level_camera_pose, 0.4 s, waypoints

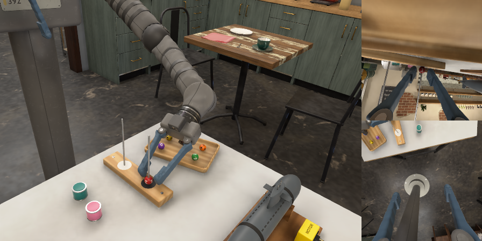R -375 210 667, 0 100 0, -69 0 -73, 124. L -38 463 500, -47 43 -77, 85 -1 -52, 30. Camera 506, 4 53 85, 100 -7 0
R406553417500600500431500427124 L490616375453543423585499448030

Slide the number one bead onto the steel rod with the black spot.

L499605390453543423585499448045
